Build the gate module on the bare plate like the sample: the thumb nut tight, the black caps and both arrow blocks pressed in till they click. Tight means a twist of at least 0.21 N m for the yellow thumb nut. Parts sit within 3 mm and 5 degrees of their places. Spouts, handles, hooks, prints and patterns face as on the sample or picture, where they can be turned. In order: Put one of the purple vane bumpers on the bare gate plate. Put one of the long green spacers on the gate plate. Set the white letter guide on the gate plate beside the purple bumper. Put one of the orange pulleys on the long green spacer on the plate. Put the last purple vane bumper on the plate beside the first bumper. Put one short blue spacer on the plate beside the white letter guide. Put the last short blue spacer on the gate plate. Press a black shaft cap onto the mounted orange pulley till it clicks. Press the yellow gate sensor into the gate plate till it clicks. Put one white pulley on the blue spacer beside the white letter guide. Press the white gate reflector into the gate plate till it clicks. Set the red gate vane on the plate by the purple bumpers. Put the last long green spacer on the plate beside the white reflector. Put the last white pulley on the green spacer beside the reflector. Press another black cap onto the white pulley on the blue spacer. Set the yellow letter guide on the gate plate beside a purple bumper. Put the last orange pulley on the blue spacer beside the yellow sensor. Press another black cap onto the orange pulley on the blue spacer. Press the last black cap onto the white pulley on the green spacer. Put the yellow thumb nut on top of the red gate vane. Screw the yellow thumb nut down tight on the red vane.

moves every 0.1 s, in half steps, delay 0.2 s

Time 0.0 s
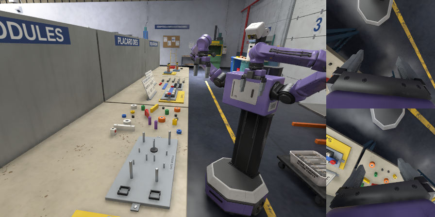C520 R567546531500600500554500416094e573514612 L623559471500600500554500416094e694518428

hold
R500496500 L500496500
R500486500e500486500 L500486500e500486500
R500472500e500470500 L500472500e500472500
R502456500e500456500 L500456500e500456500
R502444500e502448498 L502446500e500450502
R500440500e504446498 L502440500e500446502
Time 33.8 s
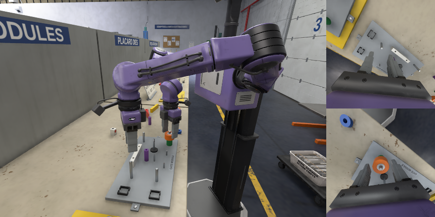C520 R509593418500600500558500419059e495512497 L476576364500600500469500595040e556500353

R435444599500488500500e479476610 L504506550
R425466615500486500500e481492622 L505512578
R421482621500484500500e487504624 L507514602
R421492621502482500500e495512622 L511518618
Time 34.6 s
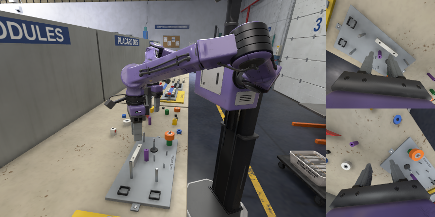C520 R487576451500600499570500428050e490506534 L477580388500600500469500595040e551498358

R421502623502482500500e529526592 L513520632
R421502621502482500500e533524584 L513522630
R421502621502482500500e535524576 L513522630
R421502621502482500500e533526564 L513520630
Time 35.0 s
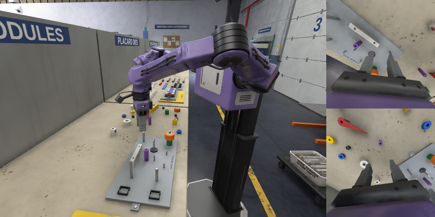C520 R472576473500600499578500437050e494511554 L478584413500600500469500595040e542498367

R421502623502482500500e532522554 L511520632
R421502623502484500500e530520546 L511520632
R423500617502486500500e526516536 L513522632
R429500609502488500500e518518526 L513520630
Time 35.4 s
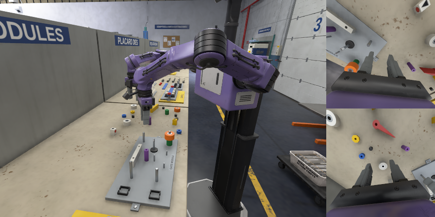C520 R456576495500600499585500447050e500515567 L480587438500600500469500595040e533501381

R441500592e514510518 L513520624
R455500568500496502500e510504512 L509516616
R474502540e506500506 L509516596
R488500518e500504502 L505510568
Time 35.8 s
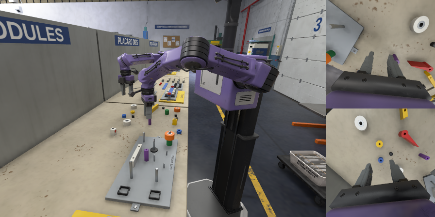C520 R443576515501600500588499453050e504518572 L482591462500600500469500595040e526505398

R498498504502500500500 L504506540
R500498498
hold
hold
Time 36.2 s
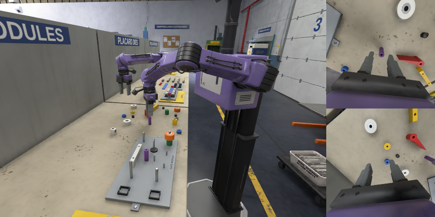C520 R439576521500600500589500454050e504519573 L482594477500600500469500595040e524508411

hold
hold
L502516500
L502534500
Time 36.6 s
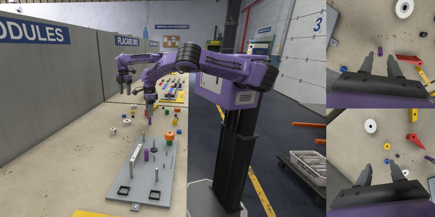C520 R439576520500600500589500454050e504519573 L482594477499600500469500595040e524509411

L502552498
L500556498
L500548498
L500532500
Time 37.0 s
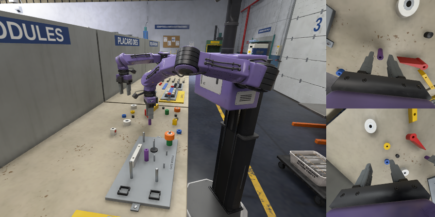C520 R439576520500600500589500454050e504519573 L483600477500600500469500595040e524512412

L500516500
hold
hold
L500500500500500500460
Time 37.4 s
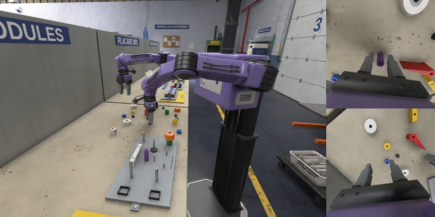C520 R439576520500600500589500454050e504519573 L483606477500600500469500595040e523516412

hold
hold
hold
hold
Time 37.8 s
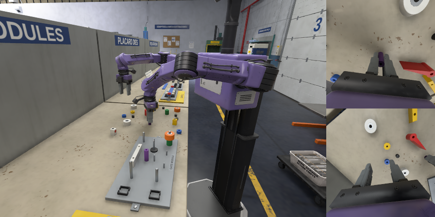C520 R439576520500600500589500454050e504519573 L483606477500600500469500595017e523516412

hold
R500510490496500502500 L502482500
R498522480492500504500 L502458498
R496542462482500510500 L500422494
R494558448474500516500 L502398482500502498500
R493566438468500520500 L504404444500504498500
R493566436468500520500 L509430402500508500500
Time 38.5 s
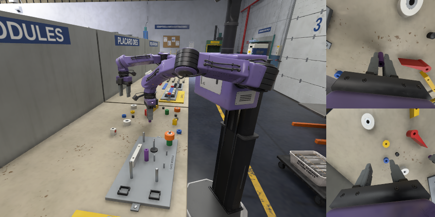C520 R439580517498600495589500454050e504520573 L483599477499600500469500595017e524512411

R492554448476500514500 L511462368500510500500
R496538462486500508500 L513484352500510498500
R498520480 L513498348498510498500
L513502346498510498500
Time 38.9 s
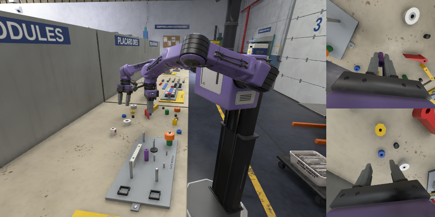C520 R437592506488596476589500454050e505525575 L484585462499600501473499596017e528501395

L513502348498510498500e559484396
L513502348498512498500
L513502348498512500500
L513502346498512500500
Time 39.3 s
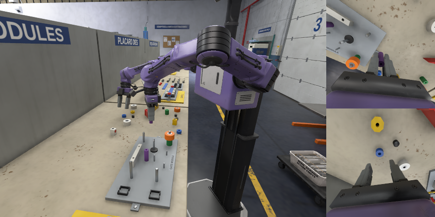C520 R437594504486596474589500454050e505526575 L487585435499600501479499598017e537498374

L515502346500510500500
L515506352500510498500
L511522376
L509542406
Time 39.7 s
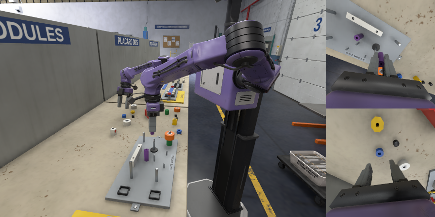C520 R437594504486596474589500454050e505526575 L490585407499600501487499599017e551498358

L504548446498502500500
L502542476
L500526496
hold
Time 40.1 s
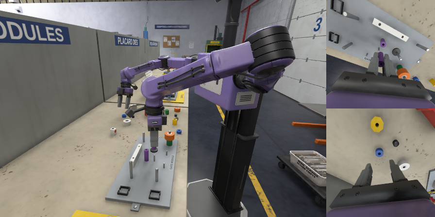C520 R437594504486596474589500454050e505526575 L493590388500600501490499599017e560501350

hold
hold
R500518500 L502504500
R500538500 L504510498500500498500
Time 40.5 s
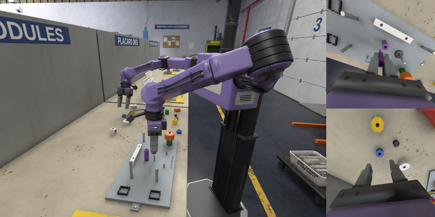C520 R437594504486596474589500454050e505526575 L493594388500600500490500599017e559503350

R502562500 L504518498
R502568500e494526492 L500522500
R502558500 L500534500
R500538500500500500460 L500542500
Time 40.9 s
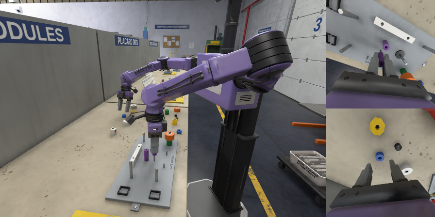C520 R437602504486596474589500454050e504528574 L493596387501600500490500599017e558503350

R500518500500500500460 L500536500
R500508500500500500460 L500524500
R502504500500500500490
R502504500500500500490
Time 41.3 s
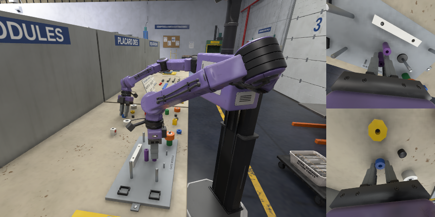C520 R437608504486596474589500454025e504531573 L493603387501600500490500599017e556506350

R502504500500500500490
hold
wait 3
L500500500500500500514
hold
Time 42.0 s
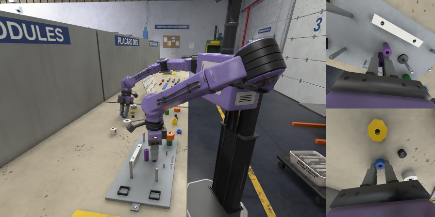C520 R437608504486596474589501454025e504531573 L493603388500600500490500599017e556507350

hold
hold
R502494500 L500492500
R502478500 L500480500
R504450492 L500454500
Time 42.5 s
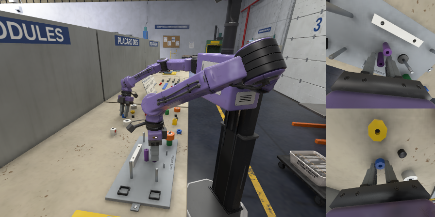C520 R437608504486596474589501454025e504531573 L493603388500600500490500599031e556507350

R510422480 L502428498
R522410454 L516408494500490500519
R539416422500498500500e486478486 L540400486500474500500
R551436394 L570408477500458500500
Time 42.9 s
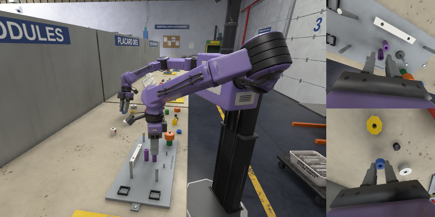C520 R438601502486596474589500454025e504528574 L493596387500600500490500599031e559504350

R557458378500496498500 L594430467500450500500
R559476372 L606456463500448498500
R561490372e457488432 L606476465500452498500
R559496372498498500500e459496428 L590488473500464498500
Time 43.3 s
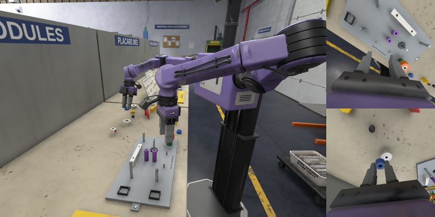C520 R448587483487596474590500455025e500524569 L507578383499600500464499593050e574498345

R559498372498496500500e459498416 L566496483500480498500
R559500372e463490410 L540500488498492498500
R559502372e467490402
R559502372500498500500e473490396
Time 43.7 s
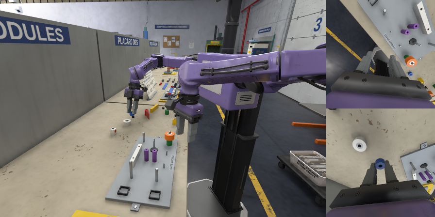C520 R460586459488596474590500457025e493522555 L522575379499600501446499584050e594505339

R559500372e479494388
R557504382e487502392
R549508398498498502500
R537512424
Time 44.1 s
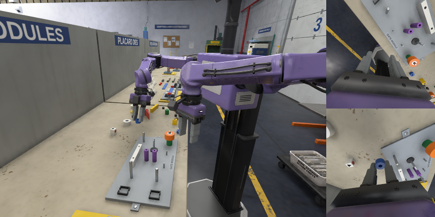C520 R472587435488596474591500458025e488520535 L523576378500600500446500584050e596507339

R520518456
R508516480
hold
hold
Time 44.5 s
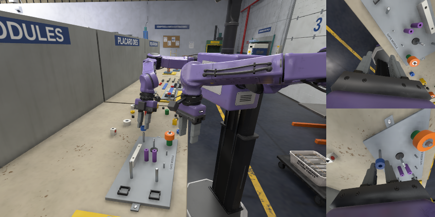C520 R478589422487596473591500459025e487521520 L523576378500600500446500584050e596506339

hold
hold
R500504500
R500510502
R500516502
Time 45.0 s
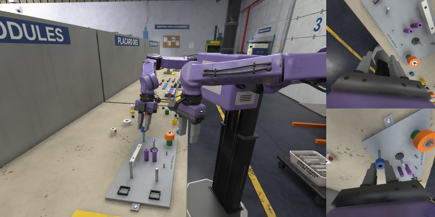C520 R478590422488595473591500459025e487521519 L523576378500600500446500584050e596506339

R500522502
R500534500e498526498
R502548500
R500556500
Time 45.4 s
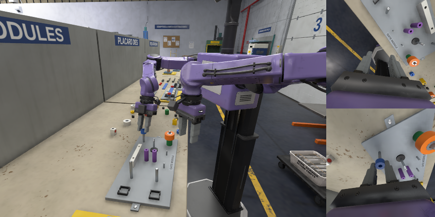C520 R478593422487595473591500459025e487522519 L523576378500600500446500584050e596506339

R500554500
R500540500
R500526500
hold
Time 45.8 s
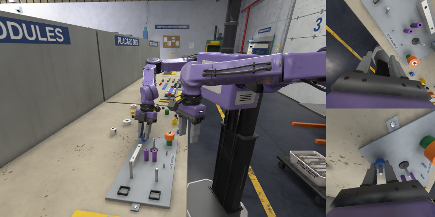C520 R478603422488596473591500459025e488528518 L523576378500600500446500584050e596506339

hold
hold
R500502502500500500516
hold
hold
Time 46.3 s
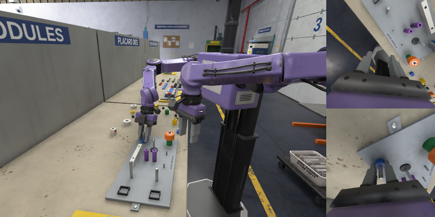C520 R478605422487595473591500459025e488529517 L523576378500600500446500584050e596506339

hold
R502490500 L502502508
R502474500 L502504522
R500446504e498478510 L502510546502500498500
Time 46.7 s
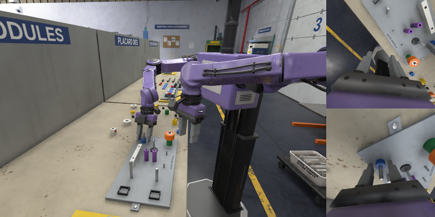C520 R478606422487595473591500459041e488529518 L523576378500600500446500584050e596506339

R496418510e498466518 L503518572504500494500
R488416540502498498500 L505524596506500490500
R475438584502496498500 L507528616508500488500
R463472624506492496500e507482614 L507530628510500486500
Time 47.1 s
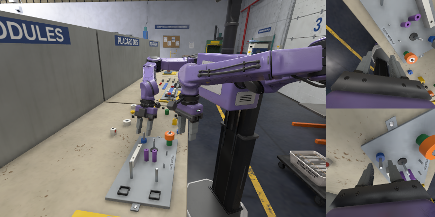C520 R478595423487595473591500459041e487525520 L523578388502600501446500584050e590503340

R459490642506490496500e515500622 L509532634510500486500
R459498644508488496500e523504616 L507532634510500484500
R461500642510488496500e531504612 L509532630512500484500
R461500642510488496500e537506604 L509532628512498486500
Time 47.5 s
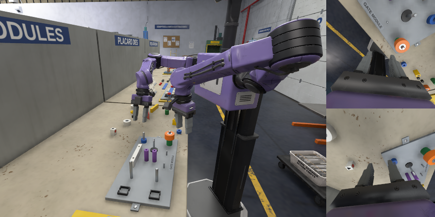C520 R471589445490596475593500463041e488521537 L524584411511599506446501584050e571498346

R461502642510488496500e543506598 L509530630512498486500
R459504644510488496500e547510592 L507528626510500488500
R459508646510488496500 L505526616508500488500
R461512640510488498500 L505522594506500492500
